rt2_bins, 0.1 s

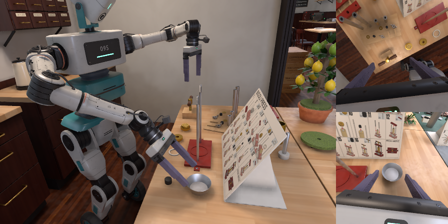R 664 -147 63, 69 14 -71, 20 -98 0, 96. L 420 355 269, 0 0 -100, 0 -100 0, 128. Base. Camera 961 -671 571, -53 75 -41, 83 56 -6

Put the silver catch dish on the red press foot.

0 133 129 123 128 128 128 64 128 128 128 128 128 128 0 128 128 128
